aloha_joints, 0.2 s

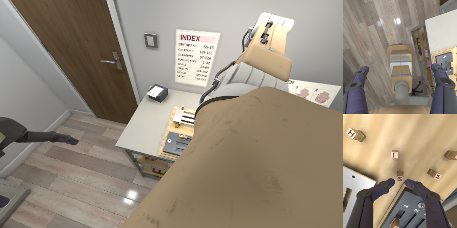R joints 12 100 -95 118 -7 -19 -39, 41 -518 68, 1 0 -100, -64 77 -1, 20, tips 0 -18 146, 0 18 147. L joints 131 -12 -108 80 -70 44 -87, 347 -2 408, 0 0 -100, 0 -100 0, 126, tips 0 75 146, 0 -74 147. Torso joints 653. Base. Head -60 50. Camera 52 -71 698, 32 -56 -77, -87 -50 0
[2.291, -0.208, -1.893, 1.388, -1.219, 0.775, -1.521, 1.00, 0.000, 0.075, 0.146, 0.000, -0.074, 0.147, 0.209, 1.741, -1.660, 2.060, -0.118, -0.326, -0.677, 0.16, 0.000, -0.018, 0.146, 0.000, 0.018, 0.147, 0.653, 0.000, 0.000, 0.000, -1.047, 0.871]

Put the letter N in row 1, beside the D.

[2.291, -0.208, -1.892, 1.389, -1.220, 0.775, -1.520, 1.00, 0.000, 0.075, 0.146, 0.000, -0.074, 0.147, 0.210, 1.740, -1.658, 2.057, -0.122, -0.323, -0.675, 0.16, 0.000, -0.019, 0.146, 0.000, 0.017, 0.147, 0.653, 0.000, 0.000, 0.000, -1.045, 0.871]
